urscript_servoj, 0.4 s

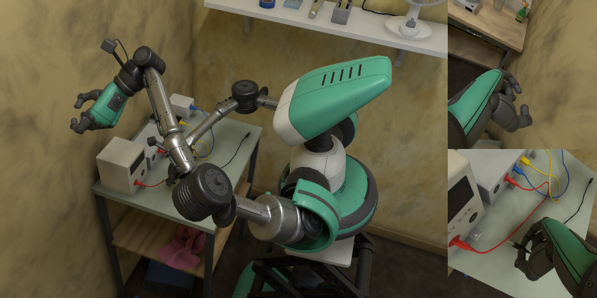R joints 94 16 -92 92 -110 101 -12, 506 5 844, 17 33 -93, 4 -94 -33, 0, tips 18 36 106, 19 56 108, 6 45 63, -10 43 56, -22 41 51. L joints 142 34 -99 79 -114 106 -11, 626 260 1293, 88 7 -46, 27 -88 39, 14, tips 17 -27 107, 17 -67 108, 6 -44 74, -10 -40 66, -22 -39 60. Torso joints 202. Base. Camera 69 861 1901, 21 -70 -68, -94 -34 6
servoj([1.6367, 0.2752, -1.6125, 1.6019, -1.9146, 1.7597, -0.2014]) # right
rq_move(255) # right
set_thumb([0.018, 0.036, 0.106]) # right
set_index([0.019, 0.056, 0.108]) # right
set_middle([0.006, 0.045, 0.063]) # right
set_ring([-0.010, 0.043, 0.056]) # right
set_little([-0.022, 0.041, 0.051]) # right
servoj([2.4782, 0.5864, -1.7322, 1.3856, -1.9859, 1.8580, -0.1878]) # left
rq_move(218) # left
set_thumb([0.017, -0.027, 0.107]) # left
set_index([0.017, -0.067, 0.108]) # left
set_middle([0.006, -0.044, 0.074]) # left
set_ring([-0.010, -0.040, 0.066]) # left
set_little([-0.022, -0.039, 0.060]) # left
set_torso([0.202])
set_base([0.000, 0.000, 0.0000])

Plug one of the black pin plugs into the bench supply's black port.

servoj([1.6222, 0.2693, -1.6112, 1.5620, -1.9116, 1.7504, -0.1805]) # right
set_thumb([0.018, 0.041, 0.104]) # right
set_index([0.020, 0.051, 0.105]) # right
set_little([-0.021, 0.041, 0.051]) # right
set_thumb([0.017, -0.027, 0.106]) # left
set_little([-0.021, -0.039, 0.059]) # left
set_base([0.000, 0.000, -0.0001])
